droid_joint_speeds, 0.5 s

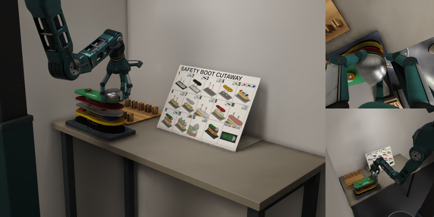R joints -1 12 100 13 -77 156, 498 21 238, -2 -6 -100, -91 -41 5, 73, tips 0 -43 152, 22 13 152, -57 33 153. Torso joints 839. Base. Camera -850 -1053 662, 81 52 -27, 54 -84 0

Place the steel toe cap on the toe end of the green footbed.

[-0.02, 0.01, -0.03, -0.01, 0.03, 0.01, 0.60, 0.000, 0.000, 0.000, 0.000, 0.000, 0.000, 0.000, 0.000, 0.000, 0.000, 0.000, 0.000, 0.000]
